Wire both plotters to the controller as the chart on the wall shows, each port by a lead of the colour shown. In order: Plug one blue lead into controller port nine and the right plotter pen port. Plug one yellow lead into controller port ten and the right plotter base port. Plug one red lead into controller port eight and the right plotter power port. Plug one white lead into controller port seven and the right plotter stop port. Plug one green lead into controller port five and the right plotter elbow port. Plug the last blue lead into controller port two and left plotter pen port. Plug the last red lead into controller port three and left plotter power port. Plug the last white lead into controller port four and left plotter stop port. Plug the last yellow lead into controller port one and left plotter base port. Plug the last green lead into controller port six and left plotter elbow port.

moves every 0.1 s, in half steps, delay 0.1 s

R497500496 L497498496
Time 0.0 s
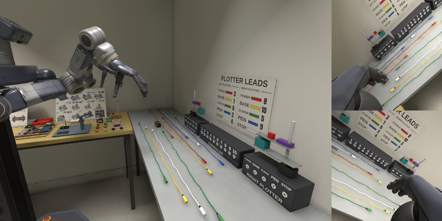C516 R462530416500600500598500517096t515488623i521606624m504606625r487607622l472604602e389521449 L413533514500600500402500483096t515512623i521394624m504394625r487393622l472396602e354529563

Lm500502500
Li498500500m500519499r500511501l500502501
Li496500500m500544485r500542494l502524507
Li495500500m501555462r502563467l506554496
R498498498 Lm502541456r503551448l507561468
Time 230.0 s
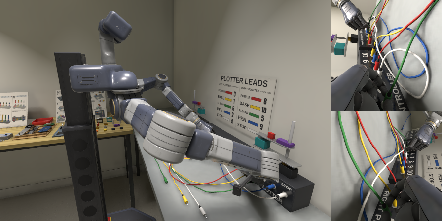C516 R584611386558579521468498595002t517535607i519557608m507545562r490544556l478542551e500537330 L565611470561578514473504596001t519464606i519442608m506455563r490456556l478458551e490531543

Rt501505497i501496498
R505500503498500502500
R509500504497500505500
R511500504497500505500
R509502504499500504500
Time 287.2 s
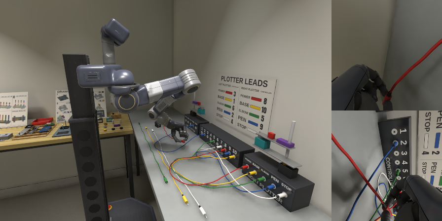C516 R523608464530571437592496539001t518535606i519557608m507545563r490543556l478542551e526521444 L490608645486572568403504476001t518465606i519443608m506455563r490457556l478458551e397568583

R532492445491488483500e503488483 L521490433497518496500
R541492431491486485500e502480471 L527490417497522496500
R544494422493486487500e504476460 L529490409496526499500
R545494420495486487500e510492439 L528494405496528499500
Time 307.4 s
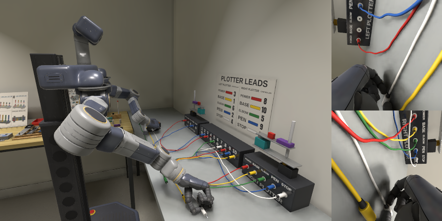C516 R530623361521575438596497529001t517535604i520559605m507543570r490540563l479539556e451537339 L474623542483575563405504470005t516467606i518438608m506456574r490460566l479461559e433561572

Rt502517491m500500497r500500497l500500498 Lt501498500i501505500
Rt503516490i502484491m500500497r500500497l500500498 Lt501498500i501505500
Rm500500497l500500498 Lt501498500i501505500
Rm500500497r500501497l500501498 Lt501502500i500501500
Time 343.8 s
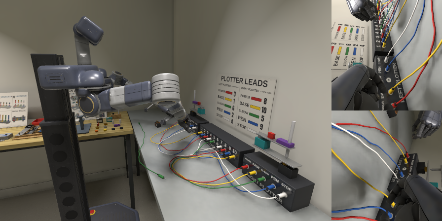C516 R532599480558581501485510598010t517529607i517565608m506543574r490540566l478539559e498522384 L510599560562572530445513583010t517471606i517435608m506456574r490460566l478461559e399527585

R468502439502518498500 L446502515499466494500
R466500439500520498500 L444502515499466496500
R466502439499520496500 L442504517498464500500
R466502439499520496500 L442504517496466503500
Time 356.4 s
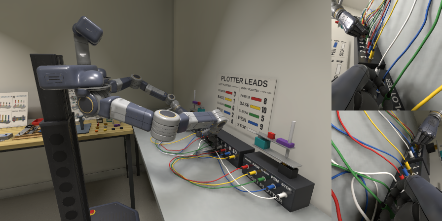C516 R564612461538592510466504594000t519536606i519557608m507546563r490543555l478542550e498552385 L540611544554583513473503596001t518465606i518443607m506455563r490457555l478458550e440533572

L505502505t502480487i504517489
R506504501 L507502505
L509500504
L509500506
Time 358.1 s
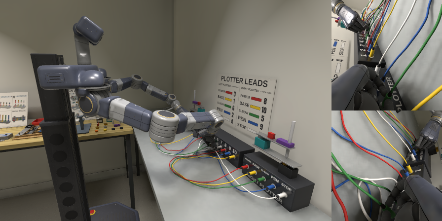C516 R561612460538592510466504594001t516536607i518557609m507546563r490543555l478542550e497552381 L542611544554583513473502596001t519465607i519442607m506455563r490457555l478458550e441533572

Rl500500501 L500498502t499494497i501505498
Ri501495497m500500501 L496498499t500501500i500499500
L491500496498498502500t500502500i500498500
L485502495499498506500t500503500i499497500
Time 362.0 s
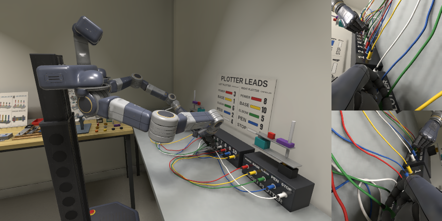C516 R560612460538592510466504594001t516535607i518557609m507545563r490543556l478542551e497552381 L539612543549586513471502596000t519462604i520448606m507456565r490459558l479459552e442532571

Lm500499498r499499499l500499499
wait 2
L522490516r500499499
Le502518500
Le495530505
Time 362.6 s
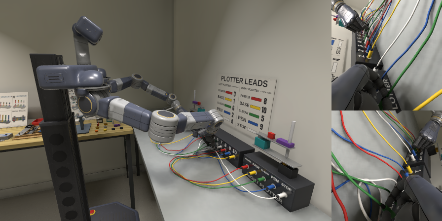C516 R560612460538592510466504594001t516535607i518557609m507545563r490543556l478542551e497552381 L540612544549586513472502596000t519462604i520448606m507455563r490458557l478458551e443532571

Re500500502 Le495532505
R498500498 L520490517t501483491r500499499e494530503
R484490489 L510494510500498498500t500488495i501511494m500500502r500500501l500501501e493524504
R467480476500502500500 L502496502500500500500t499500501i500498499m500501506r500501504l501502505
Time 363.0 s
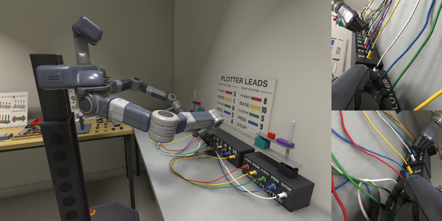C516 R560612460538592510466504594001t516535607i518557609m507545563r490543556l478542551e497552381 L540612544549586513472502596000t519462604i520448606m507455563r490458556l478458551e440539573

R456480462500512502500 L500496500t499507503i498489502m500503509r500502509
R452488450502522502500e459480428 L496490499t498509503i497488501m499501509l501502507
R459492447502530502500i501494497l501499500 L487476496t497510503i497489501l500501504
R469498447503534504500t502507497 L474464493t498505500i499496500r500500502
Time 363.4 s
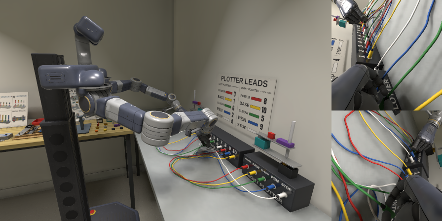C516 R553609454538592508472504596001t516535607i518557609m507545563r490543556l478542551e490548368 L540612543549586512472502596001t519465605i519441607m507457570r490459562l479460556e439539574

R476504450503534504500t502508496i502493495 L462452491t500501499l500500501
R478506451500532502500t502509496i502492495m500500499 L451448489t500499499i500501500
R479506453500534502500t502510495i502491495r500500499l500501500e474466470 L444460493i500501500
R481504453502534502500i501490494e477458476 L441476499498500500500t500499500
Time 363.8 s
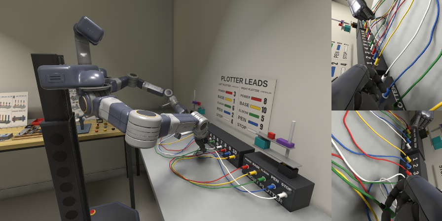C516 R547609442537593500497501600001t517536607i519557608m507545563r490543557l478541551e481543357 L534603542549586513472502596011t517472606i518434608m506457574r490460566l479461559e432529577

R481504453502534502500e475462476 L436480504
R479508453500534502500e478460482 L432480505
R478516451500534502500i502491495 L431480503e443480513
R479526453502532502500t501509496i502492496 L437482502e442496513
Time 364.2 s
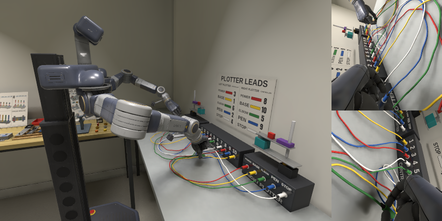C516 R542611429534593490527501596000t517536607i518557608m507545563r490543556l478542551e475534351 L518597542549586512471503596010t517471606i518435608m506457574r490460566l479461559e420522581

R483538465502526502500t501508496i502493496 L445484501e449500510
R487542476500520502500t501506497i501494497 L453486501e455502509
R491538483t500505497i500495497 L462490503
R494528489 L472494501
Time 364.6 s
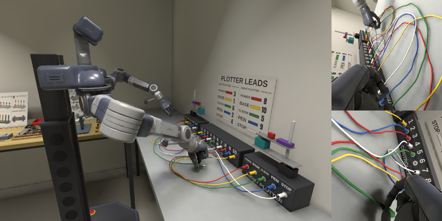C516 R538618421531594485544500590000t517536607i519557609m507545563r490543556l478542551e471537348 L507594542549586512472502596010t517471606i518435608m506457574r490460566l479461559e407521584

R495514495500500500500m500500501 L484494501
Rt501505498r500500501
L498500498
hold
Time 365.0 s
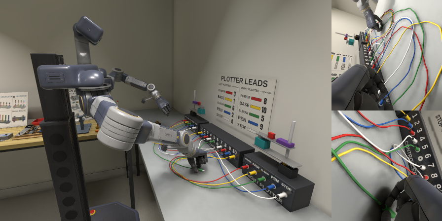C516 R537623419530594484546500589001t517535606i518557608m507545563r490543556l478542551e470540347 L502593543549586512472503596010t517471606i518435608m506457574r490460566l479461559e403521584

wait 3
L498498500
R500498500
hold
R498498500
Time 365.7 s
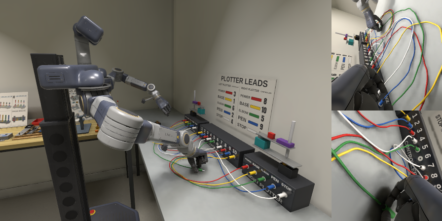C516 R538623419530594484546500589001t517535606i518557608m507545563r490543557l478542551e470540347 L502593542549586512472503596010t517471606i518435608m506457574r490460566l479461559e403521584

hold
Rt500503499i500497499
Rt501500500i500499500
Rt500498500i500502500
Rt500497501i500503500
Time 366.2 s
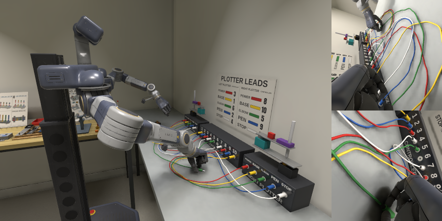C516 R538623419530594484546500589001t517535607i518557609m507545563r490543557l478542551e470540347 L502593542549586512472503596010t517471606i518435608m506457574r490460566l479461559e403521584

Rt500496500i500504499
Rt500495500i499506499m500499503r500499502l500499501
Rt500497499m500499506r500498503l501498505
Rm500500506r500497504l500499503
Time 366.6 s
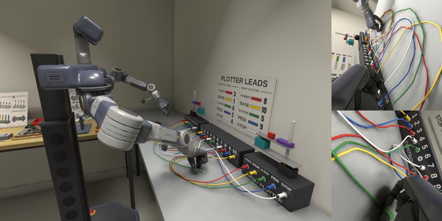C516 R537623419530594484546500589008t517531607i518562608m507545564r490543557l478542551e470540347 L502593542549586512472503596010t517471606i518435608m506457574r490460566l479461559e403521584

Rm500500506r500499506l501497504
Rm500500505r500500505l501498503
R498494500
R498484500r500500502l500500502
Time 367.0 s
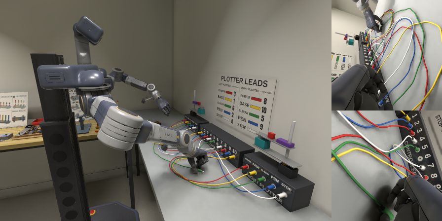C516 R537623419530594484546500589010t517529606i517565608m507544572r490540564l479539557e470540347 L502593542549586512472503596010t517471606i518435608m506457574r490460566l479461559e403521584

R496478501498500492500
R494476501492500481500m500500501l500500501
R494476501488500472500r500500501l500500501
R496478501488502468500
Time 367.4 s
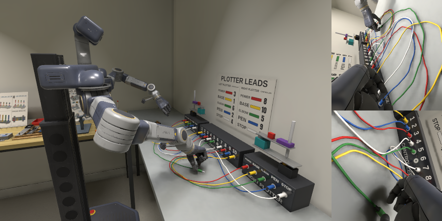C516 R537619420536591482546499589010t517529606i517565608m507544574r490540565l479539558e467542346 L502593542549586512472503596010t517471606i518435608m506457574r490460566l479461559e403521584

R498478500488502468500
R498476500486500468500e467558500
R498480500489500476500
R498490500
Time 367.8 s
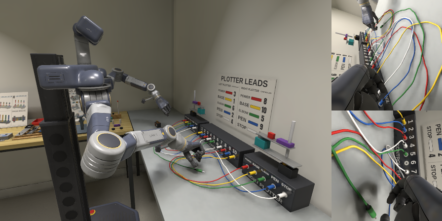C516 R538613419557578473546497589010t517529606i517565608m507544574r490540566l478539559e458557344 L502593542549586512472503596010t517471606i518435608m506457574r490460566l479461559e403521584

hold
hold
hold
hold
R497518496500502500500
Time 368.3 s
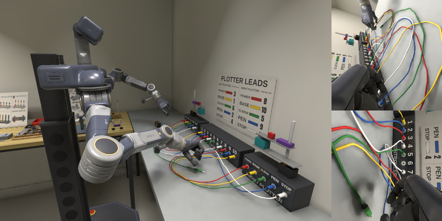C516 R538612419560575472546496589010t517529606i517565608m507544574r490540566l478539559e456560344 L502593542549586512472503596010t517471606i518435608m506457574r490460566l479461559e403521584

R499538494
R499542494500502498500
R499536496
R498528498
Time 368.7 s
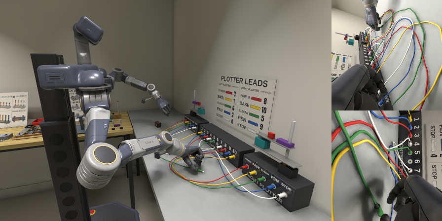C516 R538619418560574470548496588010t517529606i517565608m507544574r490540566l478539559e454565346 L502593542549586512472503596010t517471606i518435608m506457574r490460566l479461559e403521584

R498520500
R498510500
hold
Rt502500501i500499500
hold
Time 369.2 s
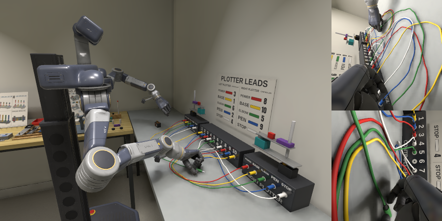C516 R538623418561574470548496588010t516530606i517565608m507544574r490540566l478539559e452569347 L502593542549586512472503596010t517471606i518435608m506457574r490460566l479461559e403521584

Rt502504501i501496500
Ri501495500
Rt501504500
Ri500495500
Rt501502500i500495500
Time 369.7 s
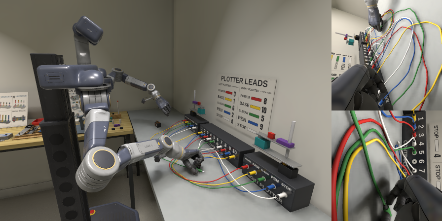C516 R538623419561574471548496588005t517533606i518561608m507544574r490540566l478539559e452569347 L502593542549586512472503596010t517471606i518435608m506457574r490460566l479461559e404521584

Rt501502500
Rt501502500i501495500
Rt501498500i500499500
Rt501505497i501493496m500500499r500500499l501501499
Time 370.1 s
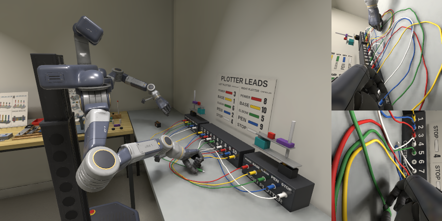C516 R538622419561574471547496588002t517534606i518558608m507544574r490540566l478539559e452569347 L502593543549586512472503596010t517471606i518435608m506457574r490460566l479461559e403521584

Rt502513492i503486491m500500497r500500497l501501498
Rt503519489i504482488l501500497
R499496496m500500497r500500497l501500497
R500490498t503519489i504481488m500500497r500500497
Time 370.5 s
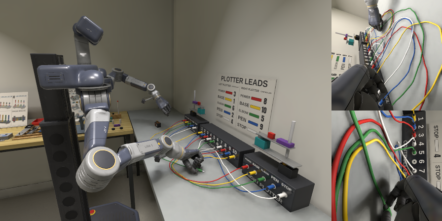C516 R538623419561574471548496588001t517535605i518558607m507544572r490540564l479539557e452569347 L502593543549586512472503596010t517471606i518435608m506457574r490460566l479461559e403521584

R498482502498500498500t503518489i504483489m500500497l500500498
R497476505497500494500t502514492i503487492m500500497r500500497l500500498
R497470507496500493500t501509495i502491495m500500497l500500498
R496466509496502493500m500500497r499500497l500501498
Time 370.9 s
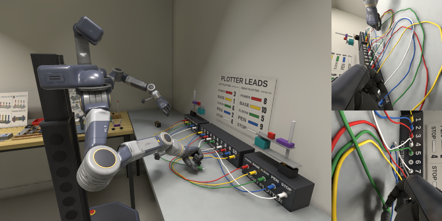C516 R538619419562572469548496588001t518535606i518557608m507544568r491540560l479539554e453568347 L502593542549586512472503596010t517471606i518435608m506457574r490460566l479461559e403521584

R494464511494500491500m500500497r499501497l500501498
R494464509494500491500m500500497
R493466507496500493500
R493472507497500494500m500501498r500501499l500501499
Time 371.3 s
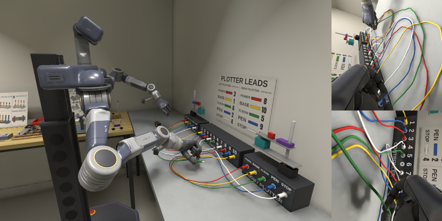C516 R537611421566567467548497588001t518535606i520557608m507544564r490541557l479540552e454568347 L502593542549586512472503596010t517471606i518435608m506457574r490460566l479461559e403521584

R496484503
hold
Rr500501499l500501500
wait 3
R498500500
hold
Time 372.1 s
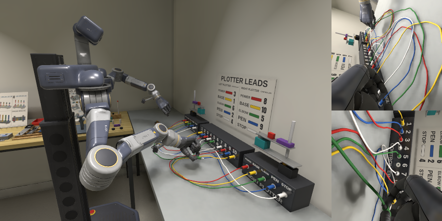C516 R537608422567565466548497588001t518535606i520557608m507545563r490542556l478542551e454568347 L502593542549586512472503596010t517471606i518435608m506457574r490460566l479461559e403521584

hold
R503496518500496508500
R509494537499488516500
R513492544500482520500
R515492544500478518500
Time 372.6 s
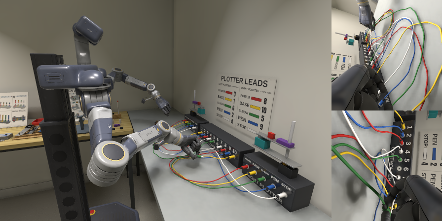C516 R538608426565569468544500590001t518535606i520557608m507545563r490542556l478542551e461564348 L502593542549586512472503596010t517471606i518435608m506457574r490460566l479461559e403521584

R514490542497474517500t501510495r500501500
R514492542495472515500t501509495
R514494542494470511500t501511494i501490494e557412530
R514496540496468509500t501510495
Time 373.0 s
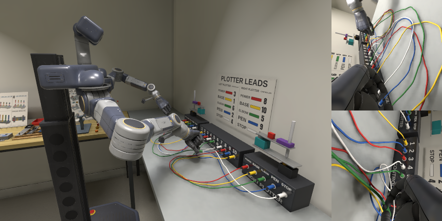C516 R541606436560577478526508596001t518535606i520557608m507545563r490543556l478542551e476547352 L502593542549586512472503596010t517471606i518435608m506457574r490460566l479461559e403521584

R516496540495470505500t501512493i501489493
R518498539496474501500t502514492i502487492
R518500541498476498500t502513492
R518500539499478496500t501509495i502491495r500501499l500500499
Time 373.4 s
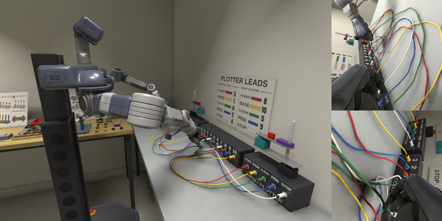C516 R546606446560579488503513599001t518535606i518557608m507545563r490543556l478542551e486531361 L502593543549586512472503596010t517471606i518435608m506457574r490460566l479461559e403521584

R519498533501478496500
R522498528502480498500r500500499
R527502523504482499500
R528508519507482503500
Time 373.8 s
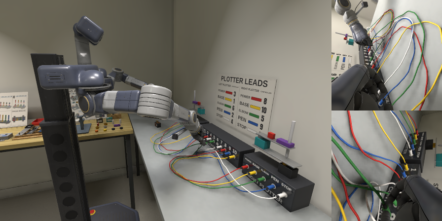C516 R551606454563577498487513598001t518535606i519557608m507545563r490544555l478542550e491529368 L502593543549586512472503596010t517471606i518435608m506457574r490460566l479461559e403521584

R527512513507482505500t501510494l501500501
R525512511507484505500t501512493i502489493
R524512510507488507500t501514492i502487492
R520510508507492507500t501510495i501490495
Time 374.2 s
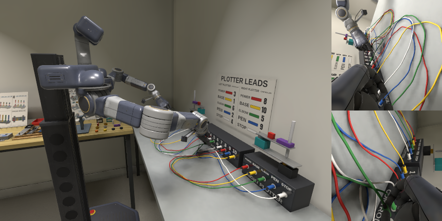C516 R557608459560579510474507596001t518535606i519557608m507545563r490543555l478542551e491545369 L502593542549586512472503596010t517471606i518435608m506457574r490460566l479461559e403521584

R513510506503494504500t501508496i500491495e508522519
R511508502500496502500e510512518
R506504501e507508513
Re503502506
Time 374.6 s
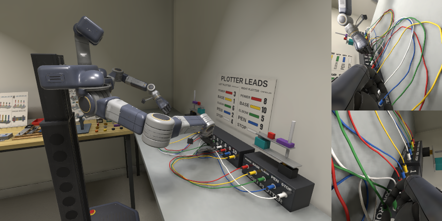C516 R561611460556581516469503595001t517535606i519557608m507545563r490543555l478542551e492552372 L502593543549586512472503596010t517471606i518435608m506457574r490460566l479461559e403521584

hold
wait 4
R500498498
hold
hold
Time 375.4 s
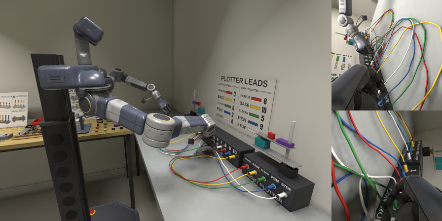C516 R562611460556581516469503595001t517535606i519557608m507545563r490543555l478542551e492552373 L502593543549586512472503596010t517471606i518435608m506457574r490460566l479461559e403521584

R498498500
hold
R500498500
R504496501
R507496503
R507498503
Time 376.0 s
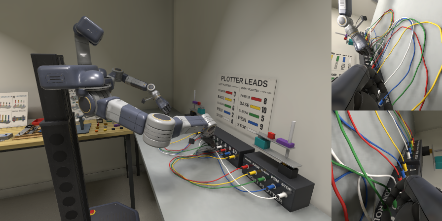C516 R563611461556581516469503595001t517535606i519557608m507545563r490543555l478542551e493552373 L502593543549586512472503596010t517471606i518435608m506457574r490460566l479461559e403521584

R507498503
R507498503
R506498501
R506498501
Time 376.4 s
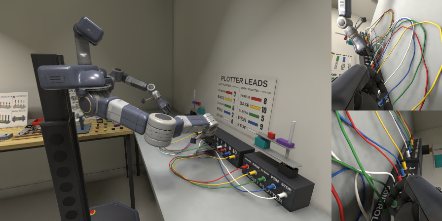C516 R564611461556581516469503595001t517535606i519557608m507545563r490543555l478542551e493552375 L502593543549586512472503596010t517471606i518435608m506457574r490460566l479461559e403521584

R504498501
hold
Rt501510495i501490494
Rt501509495i501491494
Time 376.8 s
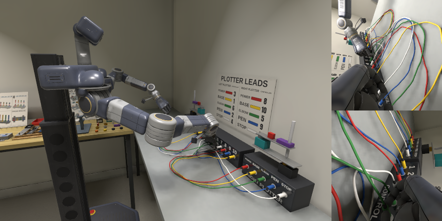C516 R565611461556581516469503595001t518535606i519557608m507545563r490543555l478542551e494553376 L502593542549586512472503596010t517471606i518435608m506457574r490460566l479461559e403521584

Rt501511494i502489493
Rt502514492i503487491r499500500
R502500498t502516491i504485490
Rt502518489i504483489
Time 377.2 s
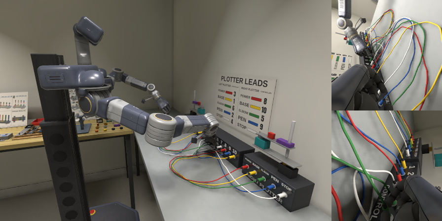C516 R565611462556581516469503595001t518535606i518557608m507545563r490543555l478542551e494553376 L502593543549586512472503596010t517471606i518435608m506457574r490460566l479461559e403521584

R504500499t502520487i504482487
R506500499
R508500498
R508502498
